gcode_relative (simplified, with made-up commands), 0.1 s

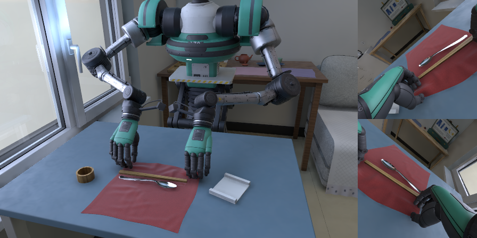R 515 -121 15, 0 1 -100, 100 0 0, 19, tips 15 30 124, 21 65 126, 4 64 125, -13 64 122, -27 65 109. L 517 90 15, 0 0 -100, -100 -1 0, 20, tips 15 -29 124, 21 -64 126, 4 -63 125, -13 -63 122, -28 -65 109. Base. Camera 1180 264 478, -88 -29 -39, -30 95 -3

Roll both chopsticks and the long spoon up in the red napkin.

T1 G91 G1 X0.0 Y0.0 Z0.0 A0.0 B0.0 C0.0 S10.2
T1 M100 (thumb) 0.0 1.0 0.0
T1 M100 (index) 0.0 -1.3 0.0
T1 M100 (middle) 0.0 -1.4 0.0
T1 M100 (ring) 0.0 -2.0 0.0
T1 M100 (little) 0.3 -1.6 0.0
T2 G91 G1 X0.0 Y0.0 Z0.0 A0.0 B0.0 C0.0 S12.4
T2 M100 (thumb) 0.1 -1.9 0.0
T2 M100 (index) 0.0 1.3 0.1
T2 M100 (middle) 0.0 1.4 0.1
T2 M100 (ring) 0.0 2.0 0.0
T2 M100 (little) 0.0 1.6 0.0
